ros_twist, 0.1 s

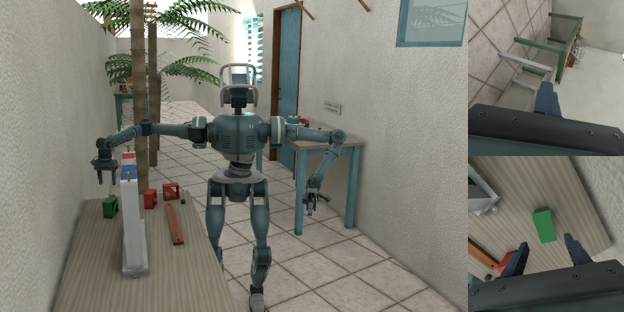R 208 -685 189, -1 0 -100, -14 -99 1, 64. L 402 345 107, 91 -24 -34, 33 -10 94, 0. Base. Camera 2087 -11 865, -96 -1 -27, -1 100 0

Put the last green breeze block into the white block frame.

right_twist: {linear: {x: -0.005, y: 0.005, z: -0.128}, angular: {x: 0.00, y: 0.00, z: 0.00}}
right_gripper: {position: 0.064}
left_twist: {linear: {x: 0.000, y: 0.000, z: 0.000}, angular: {x: 0.00, y: 0.00, z: 0.00}}
left_gripper: {position: 0.000}
cmd_vel: {linear: {x: 0.000, y: 0.000}, angular: {z: 0.00}}
